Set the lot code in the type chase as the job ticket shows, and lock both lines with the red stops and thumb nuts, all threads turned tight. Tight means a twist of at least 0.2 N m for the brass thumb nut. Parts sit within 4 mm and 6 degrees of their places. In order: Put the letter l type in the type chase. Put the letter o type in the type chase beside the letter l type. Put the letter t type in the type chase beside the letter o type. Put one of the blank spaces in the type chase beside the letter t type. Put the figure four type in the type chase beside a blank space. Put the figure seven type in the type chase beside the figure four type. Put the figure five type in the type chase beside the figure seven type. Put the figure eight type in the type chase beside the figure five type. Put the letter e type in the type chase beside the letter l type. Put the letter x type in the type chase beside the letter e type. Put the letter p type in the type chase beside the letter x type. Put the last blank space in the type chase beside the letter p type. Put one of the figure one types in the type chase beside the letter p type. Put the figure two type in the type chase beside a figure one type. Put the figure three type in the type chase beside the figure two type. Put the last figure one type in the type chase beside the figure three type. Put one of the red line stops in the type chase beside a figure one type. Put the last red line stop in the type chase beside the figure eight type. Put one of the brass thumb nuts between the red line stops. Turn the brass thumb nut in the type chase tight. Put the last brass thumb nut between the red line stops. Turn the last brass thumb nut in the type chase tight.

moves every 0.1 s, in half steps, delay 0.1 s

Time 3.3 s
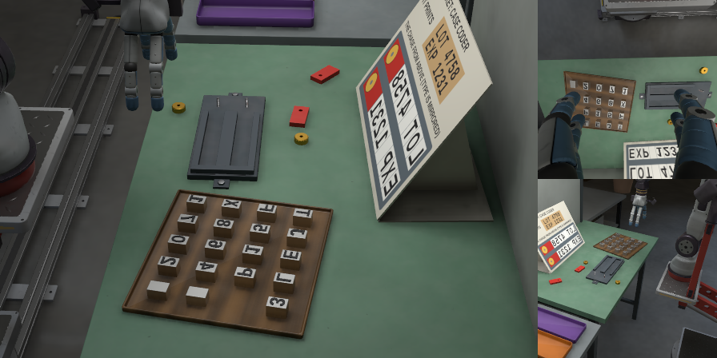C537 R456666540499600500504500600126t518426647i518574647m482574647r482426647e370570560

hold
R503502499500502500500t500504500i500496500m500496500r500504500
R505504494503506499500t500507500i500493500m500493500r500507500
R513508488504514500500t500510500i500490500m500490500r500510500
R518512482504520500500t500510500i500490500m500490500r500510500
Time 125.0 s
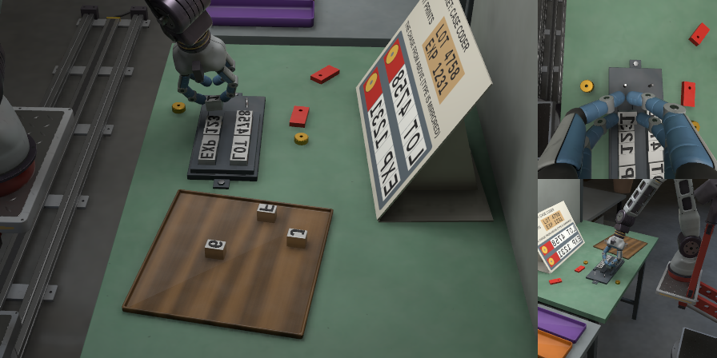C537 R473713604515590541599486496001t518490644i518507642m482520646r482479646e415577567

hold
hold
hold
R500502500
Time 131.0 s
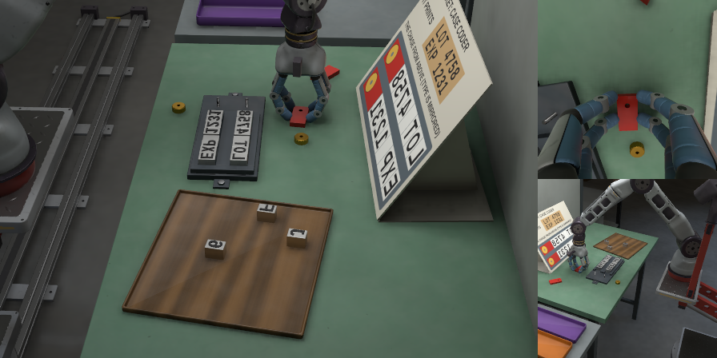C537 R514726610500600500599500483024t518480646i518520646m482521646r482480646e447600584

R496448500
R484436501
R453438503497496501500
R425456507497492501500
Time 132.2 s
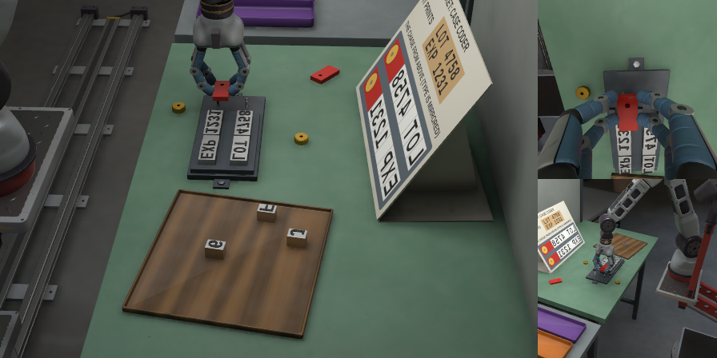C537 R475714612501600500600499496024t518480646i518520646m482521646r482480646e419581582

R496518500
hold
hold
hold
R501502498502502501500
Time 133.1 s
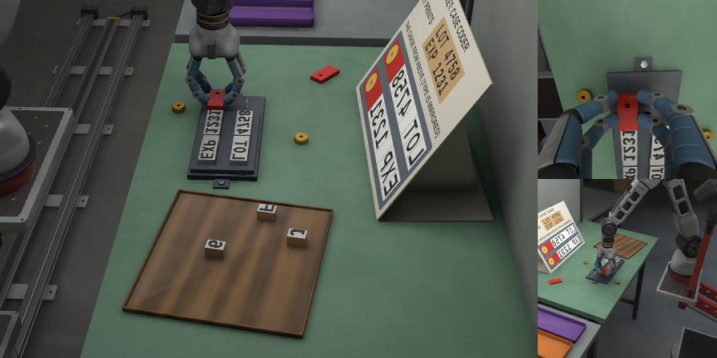C537 R474719612499600502600501495024t518480646i518520646m482521646r482480646e422582582

R497510501499498484500
R496508500500498482500
R496508500500498487500
R497508501499502493500
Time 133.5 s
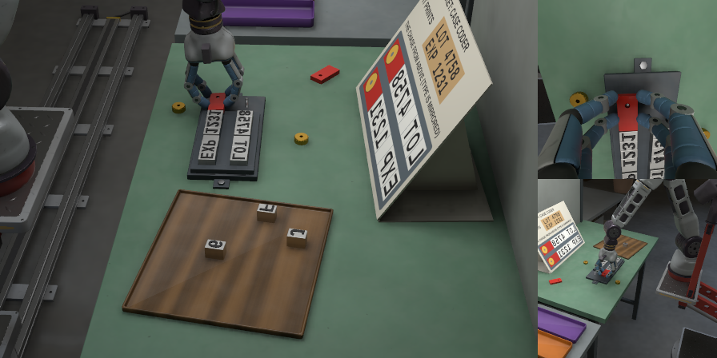C537 R474721612510600502599491496024t518480646i518520646m482521646r482480646e420581583

R497506501500508496500
R498506499501508503500
R501508498502502510500
R503510499499498515500
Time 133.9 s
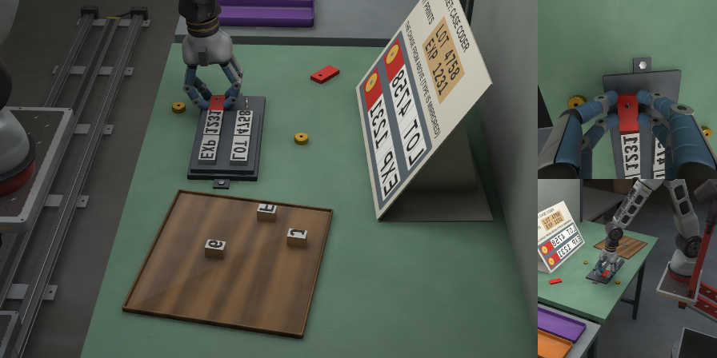C537 R474722612508600502599492492024t518480646i518520646m482521646r482481646e421582584

R503510499501496516500
R503508499501498512500
R503504499501498507500
R500502500
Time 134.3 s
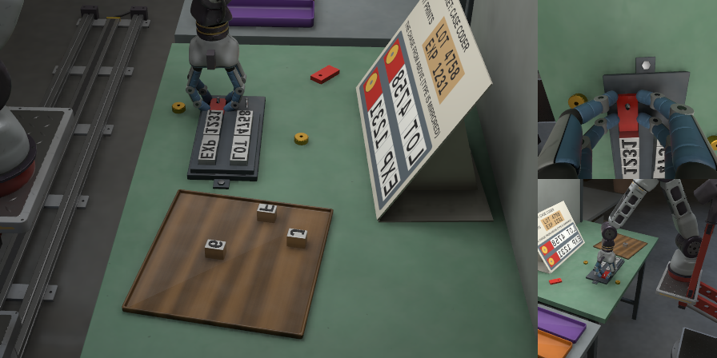C537 R474723612500600502600500495024t518480646i518520646m482521646r482480646e425584584

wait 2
R500502500t500506498i500489496m500490497r500509497
Rt500500499i500499500m500499500r500501500
Rt500499500i500501500m500501500r500499500
hold
Rt500499500i500501500m500501500r500499500
Ri500501500m500501500
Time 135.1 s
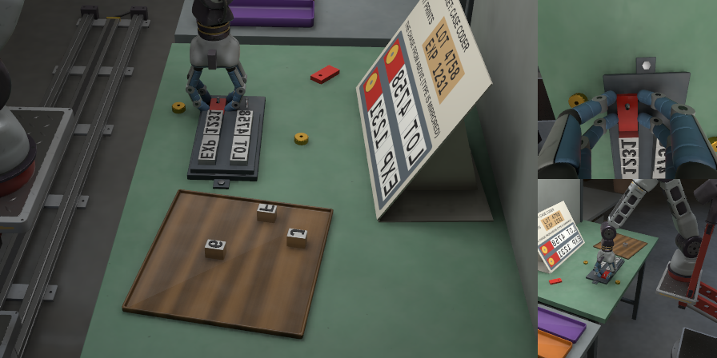C537 R474723612500600502600501495029t518477646i518522647m482523646r482478646e425584584

Rt500495500i500505500m500505500r500495500
Rt500494500i500507500m500508500r500492500
Ri500508500m500509501r500491501
Rt500498500i500507500m500508501r500492501
Ri500505500m500506501r500494501
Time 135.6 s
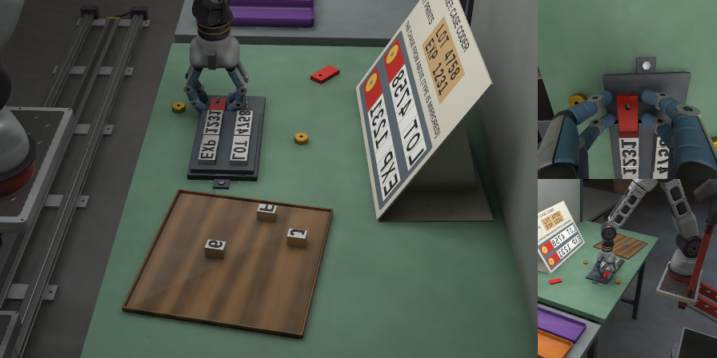C537 R474723612500600502600501495041t518472646i518529646m482528646r482473646e425584584

Ri500501500m500505501r500495501
Ri500498500
Ri500497500
R500494500m500503501
R500478500m500502501r500498501
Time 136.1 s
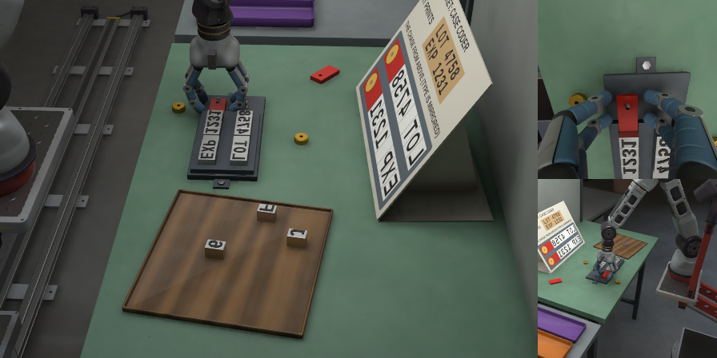C537 R474723612500600502600501495042t518472646i518530646m482531646r482469646e424584584

R510464507500494500500r500501500
R525456522501482498500m500498500r500503500
R537466532501458498500m500496499
R540480536498428499500r500503499
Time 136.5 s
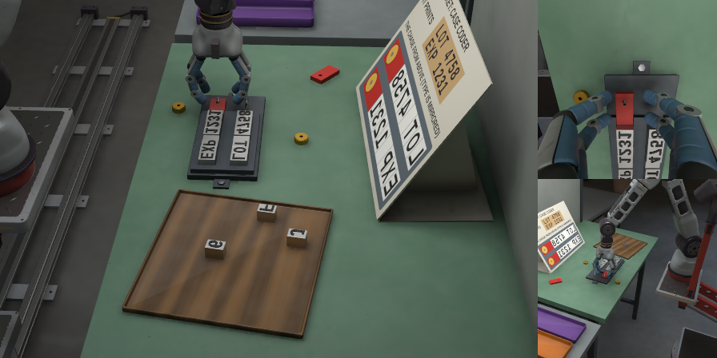C537 R477716615500600502600500504041t518472646i518529646m482533647r482469647e422583583

R547494539498406499500m500497500r500502500
R557498547499398497500
R565500548499398497500
R570502548499398497500
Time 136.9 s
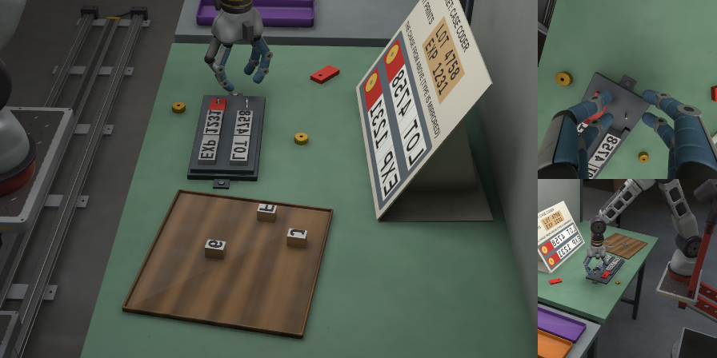C537 R488714624500600501577499564041t518472646i518529646m482529647r482471647e429588589

R571500545498398499500
R574500544498396499500
R577500543499396497500
R579502542501398498500
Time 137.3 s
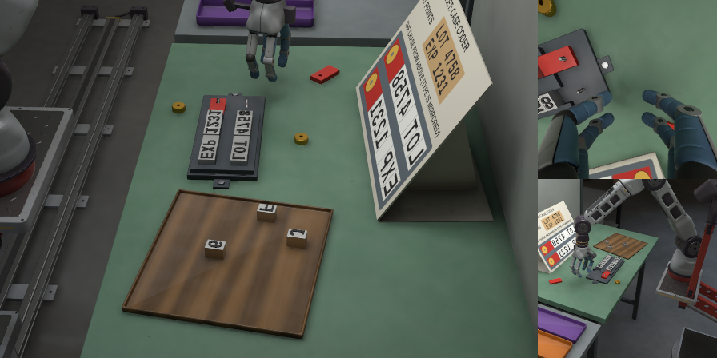C537 R503714633499600500513500599041t518472646i518529646m482529647r482472647e438597594

R578500541500398500500
R573502537498398499500
R566508533499410497500
R559520530501434498500
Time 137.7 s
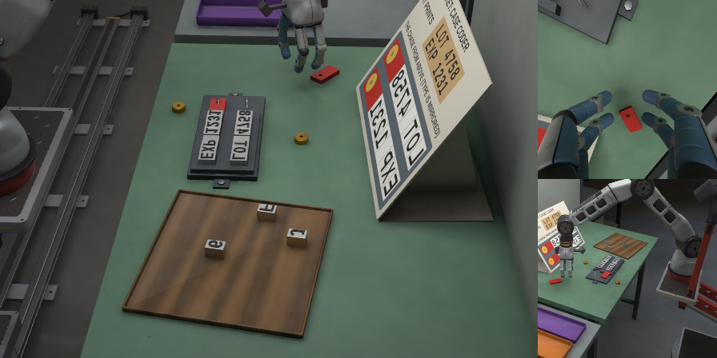C537 R518715641499600500444500583041t518472646i518529646m482529647r482472647e448608600

R544530524501460498500
R522536513500482500500
R506530505
hold
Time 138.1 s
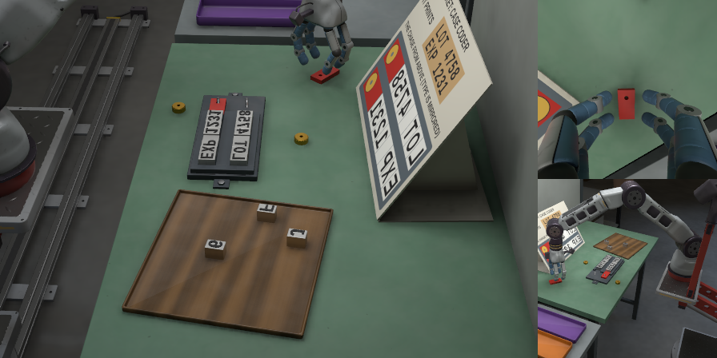C537 R526721645499600500425500566041t518472646i518529646m482529647r482472647e453616603

hold
hold
hold
R501516498t500503500i500497500m500496500r500504500
R503528499500502500500t500507500i500493500m500492500r500507500
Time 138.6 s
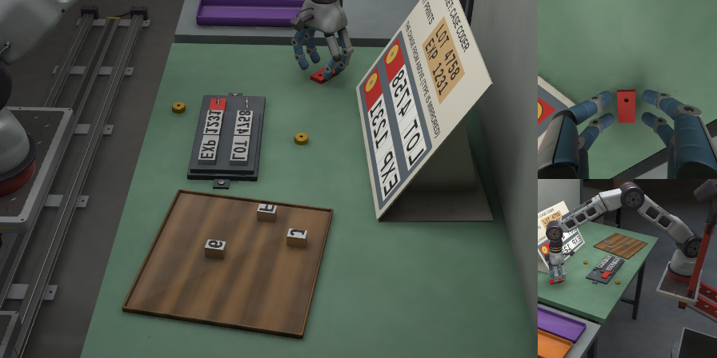C537 R526722645500600500426500567041t518472646i518529646m482529647r482472647e453617603

R503528499t500510500i500490500m500494500r500505500
R502514501t500505500i500495500m500494500r500506500
R500506500t500504500i500495500m500495500r500505500
Rt500503499i500495498m500494498r500505498
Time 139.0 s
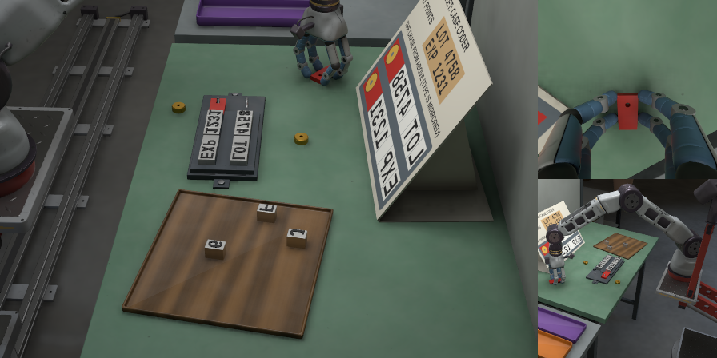C537 R526726645500600500426500567027t518479647i518522647m482522647r482478647e454618603

Rt500508497i500487496m500487496r500512496
R500500500t500513494i500480492m500480492r500519492
R500486500t500514495r500519493
R498468499t500513495
R491442491
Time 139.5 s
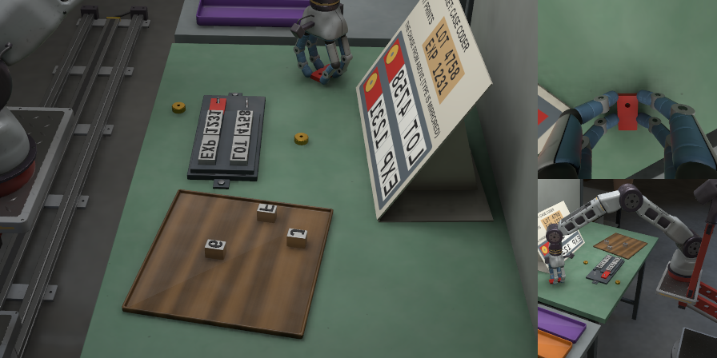C537 R526723645500600500426500567024t518480646i518521646m482520646r482480646e454617603

R481428484500506500500
R469440478500536500500
R459468475500572500500
R447488467500594500500
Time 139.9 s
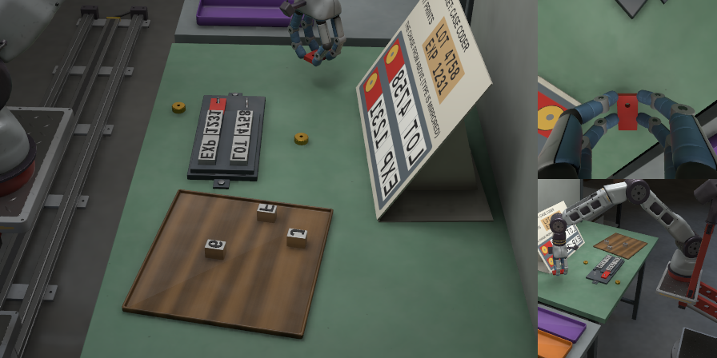C537 R520713641500600500445500584024t518480646i518521646m482520646r482480646e447607599

R439494460500604500500
R438498455500606500500
R438500453500608500500
R441498452502608501500
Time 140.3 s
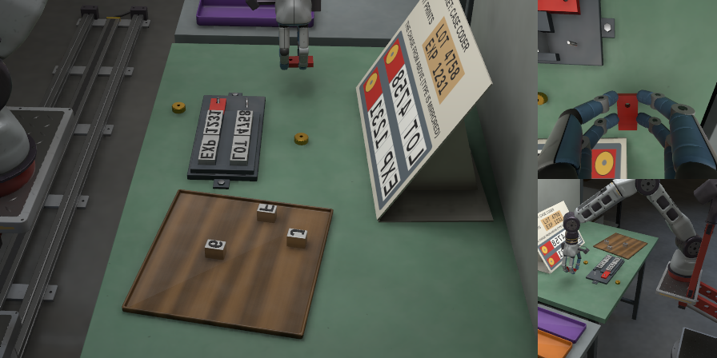C537 R508712632501600500517500599024t518480646i518521646m482520646r482480646e439596593

R443500453501606503500
R446500451501606503500
R451500451500608500500
R457500452500608500500
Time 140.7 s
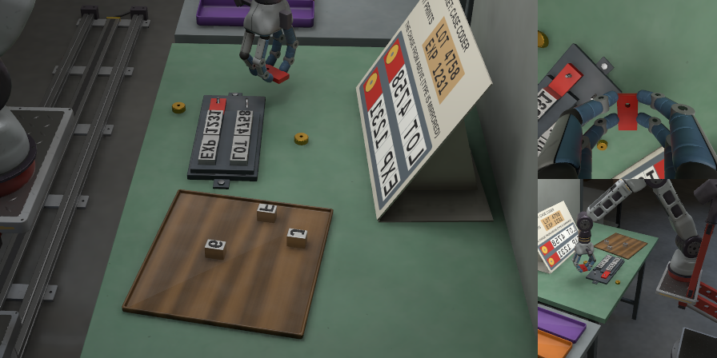C537 R497712622500600500581500559024t518480646i518521646m482520646r482480646e432589587

R463502457499604502500
R469508460499586502500
R471514463500562500500
R479524474500532500500
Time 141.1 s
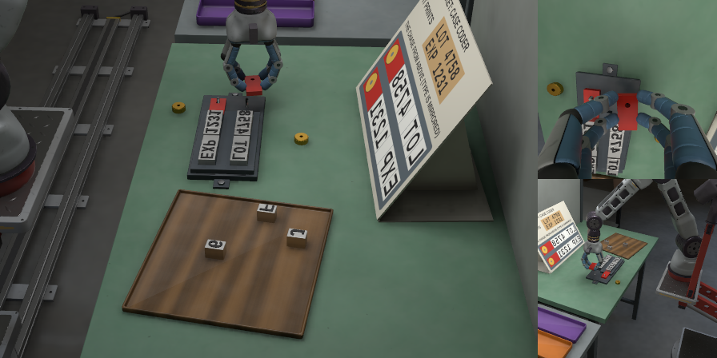C537 R490713613500600500600500502024t518480646i518521646m482520646r482480646e428586583

R487526487500512500500
R496520496
hold
R500500500
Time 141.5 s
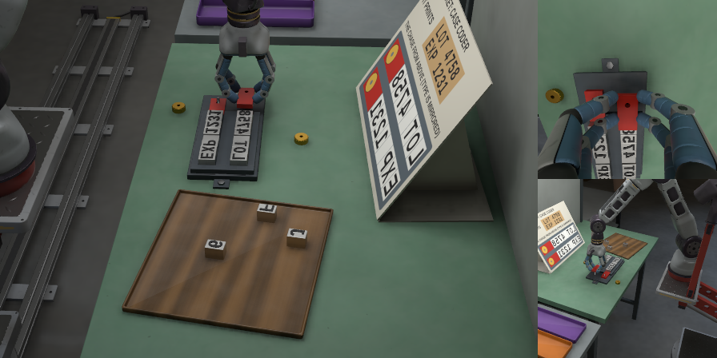C537 R488717612500600500600500496024t518480646i518521646m482520646r482480646e429586583

hold
R500500500
R500502500502498501500
R499506497
R499508497
R500510500502500501500
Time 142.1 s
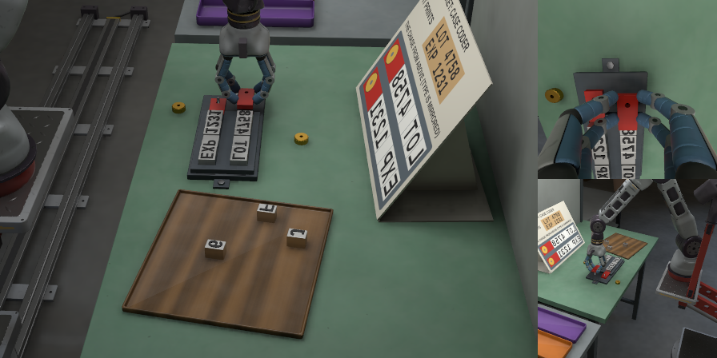C537 R488718612500600501600500497024t518480646i518521646m482520646r482480646e429586583

R502510501502500510500
R504510500501502516500
R504510500501504516500
R502508501501502512500
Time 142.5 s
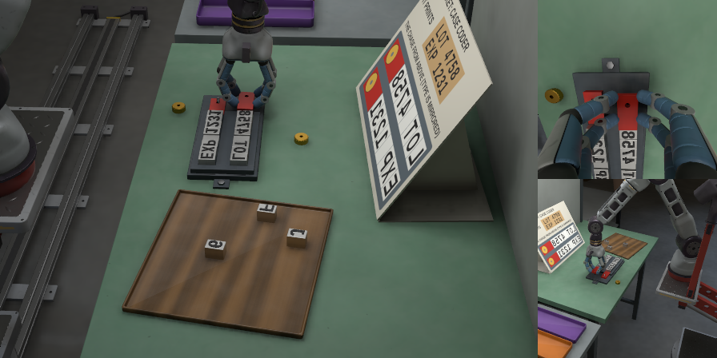C537 R488720612492600501600508496024t518480646i518521646m482520646r482480646e434589584

R501508498499494506500
R503506499500490500500
R500506500501494494500
R497508501500500487500
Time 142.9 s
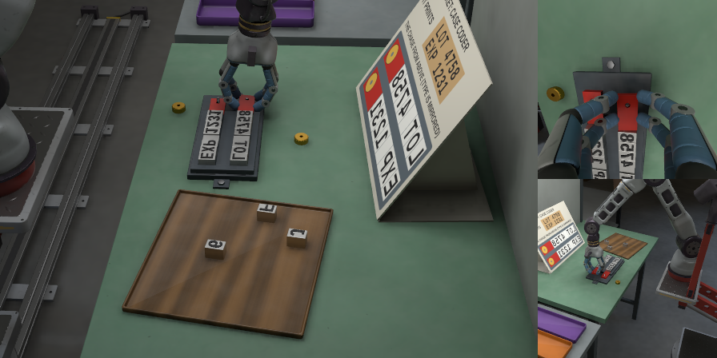C537 R488722611489599501599511500024t518480646i518521646m482520646r482479646e435590584

R497510501499504484500
R497510501499504484500
hold
hold
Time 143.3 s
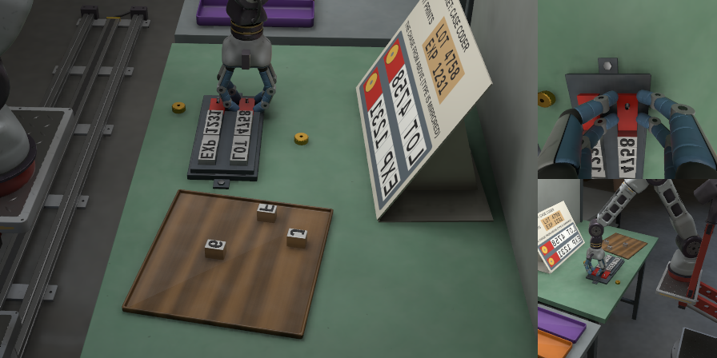C537 R488723612500600501600500498024t518480646i518521646m482520646r482480646e432589584

hold
hold
Rt500507498i500490497m500491497r500509497
Rt500499500i500499500m500499500r500501500
Ri500501500m500501500r500499500
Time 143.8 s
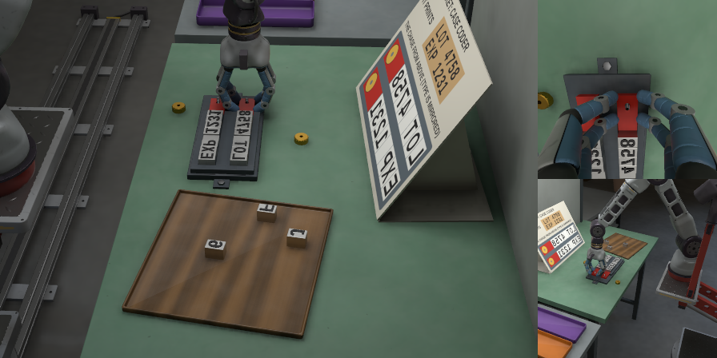C537 R488723612500600501600500498026t518480646i518521646m482521646r482479646e432589584

hold
Rt500499500i500501500m500501500r500499500
Rr500499500
Rt500496500i500504500m500504500r500496500
Rt500497500r500495500
Ri500502500m500504500r500495500
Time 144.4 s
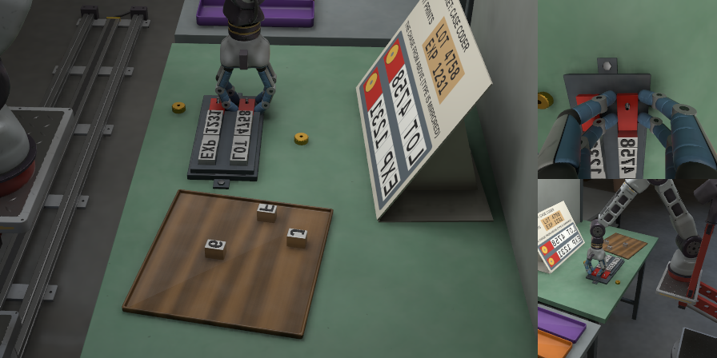C537 R488723612500600501600500498032t518476646i518525646m482523646r482477646e432589584

Rm500503500
hold
Rr500498501
R498492499
R498476499
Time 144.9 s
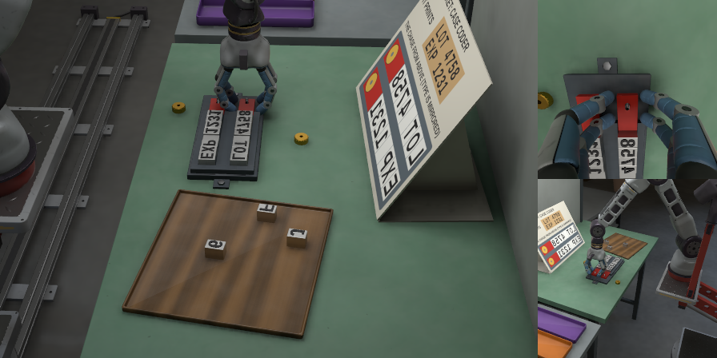C537 R488723612500600501600500498035t518475646i518526646m482527646r482474646e432588584

R509462491501492498500m500499500r500499500
R525458477501476498500
R539466468500452496500t500499500m500500501r500501500
R547480465499424493500i500501500
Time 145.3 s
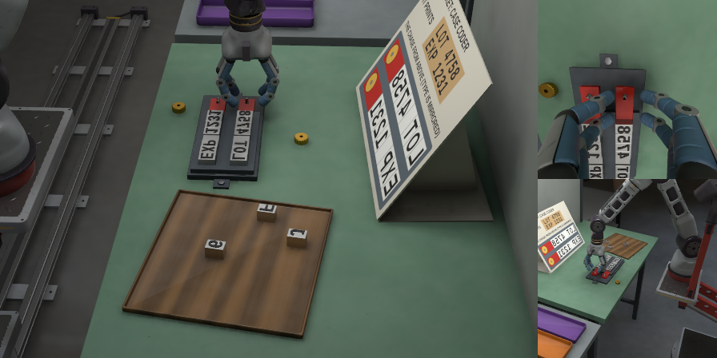C537 R491716608501600502600499509035t518475646i518526646m482526646r482472647e429586580

R553492462496404491500t500499500m500501500
R560498456494398490500t500499500
R560498456494396490500
R558498455494396490500
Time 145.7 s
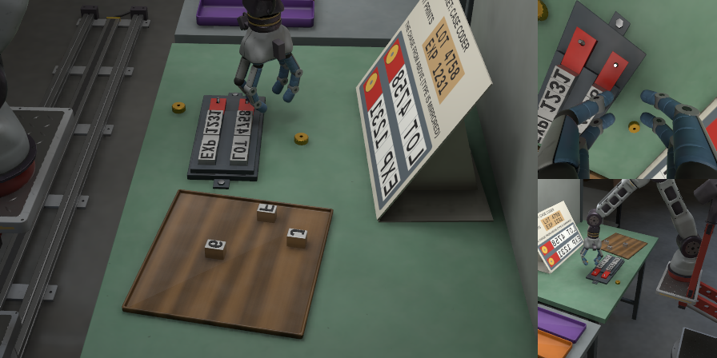C537 R503714600506600502572495569037t518473646i518527646m482527646r482473647e433588576

R554498460492398489500
R548500466490398488500
R541508471489408490500
R538518470490428493500
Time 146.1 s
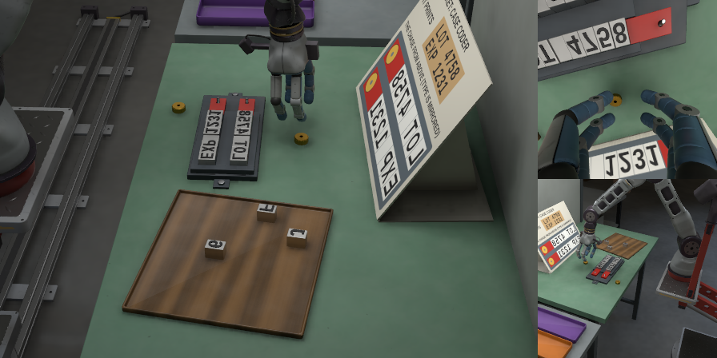C537 R512714593511599503516495599037t518473646i518527646m482527646r482473647e437589574

R528528476494454495500
R513534487497478496500
R504530496
hold
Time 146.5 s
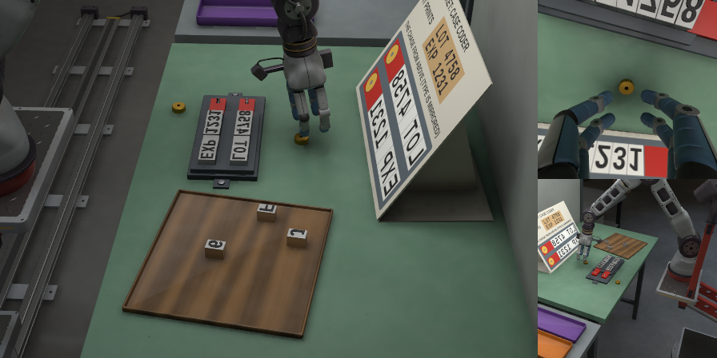C537 R518720589514599503479500598037t518473646i518527646m482527646r482473647e442593572

R500504500
hold
hold
R499514502t500503500i500497500m500497500r500504500
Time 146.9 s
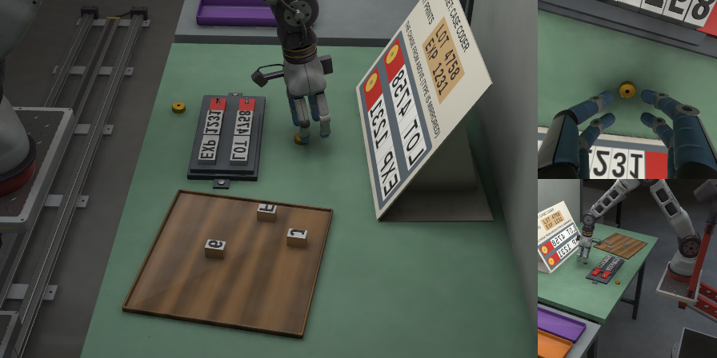C537 R518721588514599503479500598037t518473646i518527646m482527646r482473647e443593572

R499526502t500506500i500493500m500494500r500507500
R499526502t500509500i500490500m500491500r500510500
R498514499t500511500i500489500m500489500r500511500
Rt500502499i500497499m500497499r500504499
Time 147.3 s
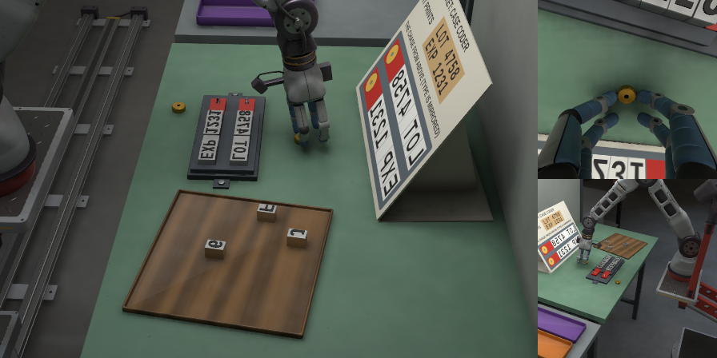C537 R518725589514599503479500598021t518481647i518519647m482519646r482482647e445595573

Rt500506497i500490496m500490496r500510496
R500502500t500512495i500481492m500484493r500516492
Rt500515494i500478491m500481492r500519491
Rm500487494r500513494
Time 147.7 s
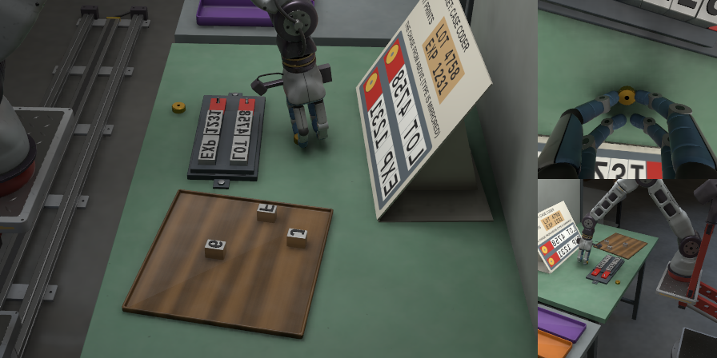C537 R518726589514599503479500598018t518482646i518517646m482507642r482495641e445595573

Rt500516494i500478491m500490496r500510496
hold
R500498500
R500488500
R499472502
R498452504
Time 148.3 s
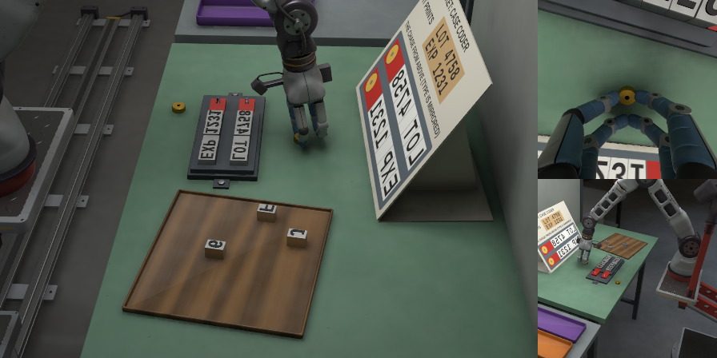C537 R518724589514599503479500598018t518483646i518517646m482506642r482495642e444594572

R492438507499496502500
R480440521499476502500
R465456538498452504500
R452476552498430504500
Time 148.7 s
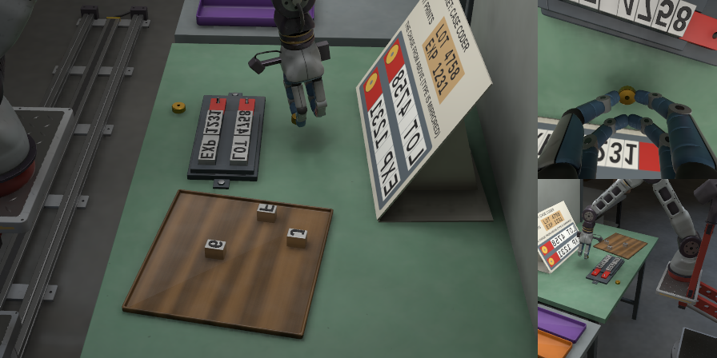C537 R515713592513599504468500595018t518483646i518517646m482506642r482495642e436589573

R441490560498414504500
R434498565499408502500
R431500566499406502500
R435500559502406501500
